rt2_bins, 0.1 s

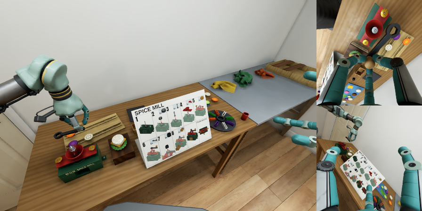R 360 -289 463, 44 90 -7, 90 -43 10, 142, tips 0 -82 147, 71 41 147, -71 41 147. L 460 356 259, 2 1 -100, -6 100 1, 18, tips 0 17 146, 13 -9 146, -16 -9 146. Base. Camera 110 7 669, 77 6 -63, 7 -100 0

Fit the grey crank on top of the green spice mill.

0 128 128 128 128 128 128 0 128 128 128 128 128 128 128 128 128 127 124 120 128 125 128 249 128 128 127 128 128 128 128 128 128 128 128 128
